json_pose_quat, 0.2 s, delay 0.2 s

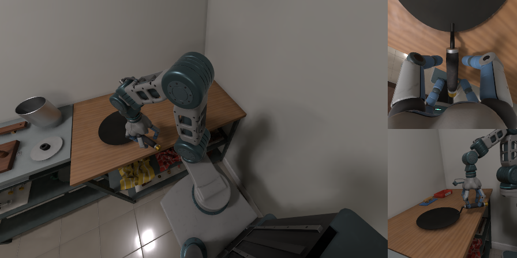R 441 123 72, 0 -1 -100, -40 -92 0, 66, tips 0 -43 157, 42 0 157, 0 42 157, -43 0 157. Base. Camera 1 123 659, 49 -32 -81, -55 -83 0
{"arm": {"position": [0.441, 0.123, 0.072], "rotation": [0.003, 0.979, -0.204, 0.001], "gripper": 0.066, "thumb": [0.000, -0.043, 0.157], "index": [0.042, 0.000, 0.157], "middle": [0.000, 0.042, 0.157], "ring": [-0.043, 0.000, 0.157]}, "base": [0.000, 0.000, 0.000]}

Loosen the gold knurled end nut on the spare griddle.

{"arm": {"position": [0.442, 0.123, 0.115], "thumb": [0.000, -0.043, 0.158]}}
